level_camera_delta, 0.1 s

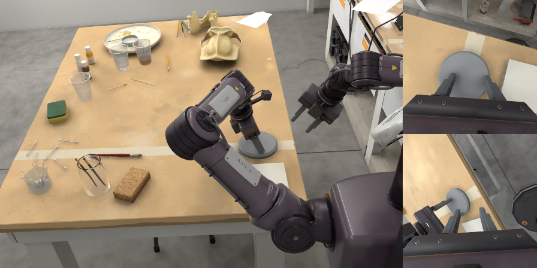R 224 826 1020, -43 87 25, 75 50 -44, 42. L 96 910 1047, 35 94 6, 16 0 -99, 64. Camera 941, -5 64 77, 100 9 0

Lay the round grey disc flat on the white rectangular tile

R499500499 L494505490500500501501
